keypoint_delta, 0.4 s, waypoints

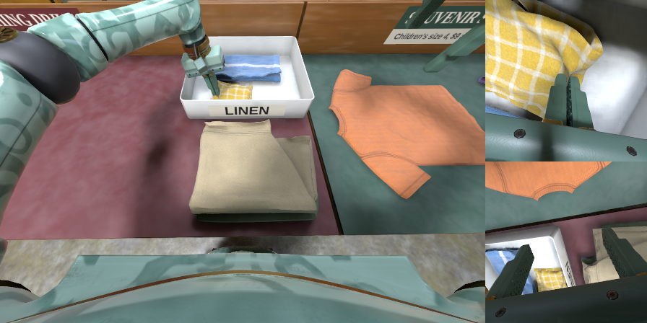R 281 130 278, 0 98 19, 0 19 -98, 80. L -90 365 460, 20 98 -1, -98 20 1, 3. Base. Head 0 62. Camera 405, 0 88 47, 100 0 0

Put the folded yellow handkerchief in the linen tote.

R500500500500499504500501495 L496509499490501501482505501 B500500500
